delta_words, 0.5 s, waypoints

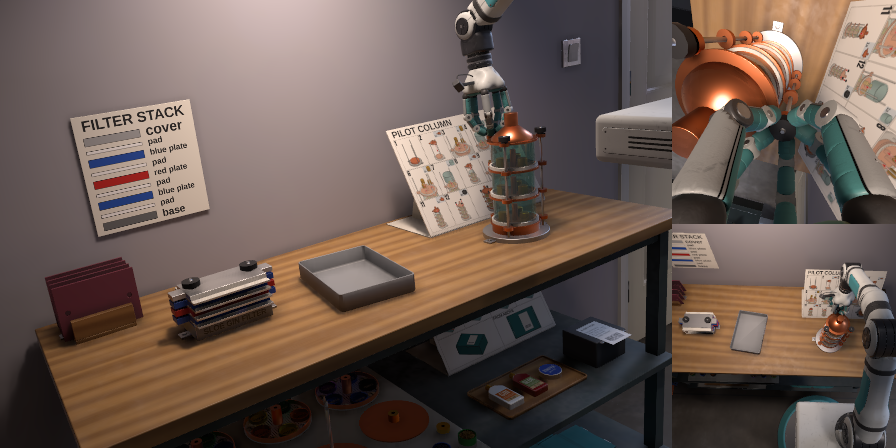R 348 261 1555, 8 99 -12, 19 11 97, 19, tips 0 -19 147, 17 -4 145, 13 10 144, -7 15 145, -19 -3 146. Base. Camera 515, -3 28 96, 99 12 0

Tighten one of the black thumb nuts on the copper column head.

R left 1 up 1 tipaway 3 cw 34 tipright 5 close 16t501519488i482511488m477493489r505472483l523507485 B500500500
